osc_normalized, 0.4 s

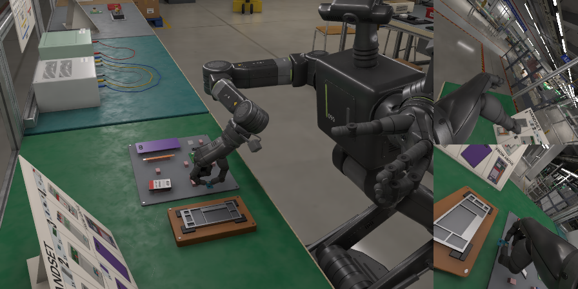R 505 16 34, 7 -5 -100, 99 -7 8, 4, tips 18 32 107, 18 59 108, 6 43 68, -10 41 60, -21 40 54. L 417 496 381, 99 -6 -15, -4 -99 11, 96, tips 15 12 123, 21 -106 124, 4 -106 125, -13 -107 122, -28 -104 102. Base. Camera 752 903 665, -26 -84 -48, -96 30 0

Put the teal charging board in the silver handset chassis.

[-0.150, 0.392, -0.029, -0.018, -0.030, -0.003, 1.00, 0.000, 0.000, 0.000, 0.000, 0.000, 0.000, 0.000, 0.000, 0.000, 0.000, 0.000, 0.000, 0.000, 0.000, 0.000, -0.002, 0.001, 0.000, 0.000, 0.000, 0.000, -1.00, 0.000, 0.000, 0.000, 0.000, 0.000, 0.000, 0.000, 0.000, 0.000, 0.000, 0.000, 0.000, 0.000, 0.000, 0.000, 0.000, 0.000, 0.000]
